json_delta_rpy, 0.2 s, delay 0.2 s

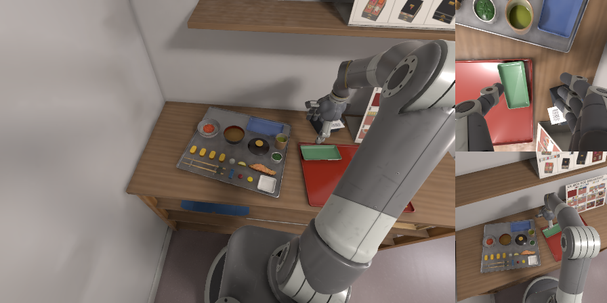R 648 -118 138, 7 1 -100, 100 5 7, 108, tips 0 -67 176, 30 65 178, 0 65 178, -30 65 178. Base. Camera 12 170 767, 56 11 -82, 19 -98 0

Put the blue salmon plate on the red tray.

{"arm": {"position": {"x": 19.2, "y": 50.7, "z": 0.6}, "rotation": {"roll": 0.2, "pitch": 1.0, "yaw": -2.8}, "grip": 0.72}}
